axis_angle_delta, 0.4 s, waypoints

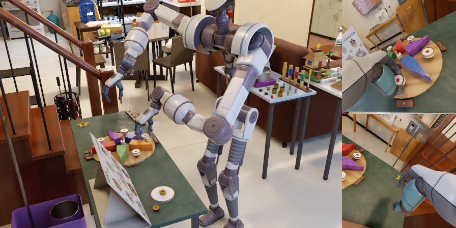R 445 -564 964, 0 0 -100, 95 -32 0, 54, tips 22 21 153, 30 95 155, 5 96 155. L 477 -188 861, 0 0 -100, -100 2 0, 36, tips 21 -30 153, 31 -85 154, 6 -87 154. Camera 1435 1262 1819, -56 -70 -43, -77 64 -3

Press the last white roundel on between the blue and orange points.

right position: 0.0 0.0 0.0; gripper: 5.5; thumb: 0.0 0.0 0.0; index: 0.0 0.0 0.0; middle: 0.0 0.0 0.0
left position: -0.2 0.1 -0.9; gripper: 2.1; thumb: 0.3 -2.8 -0.9; index: -0.1 2.0 -0.6; middle: 0.1 1.1 -0.3
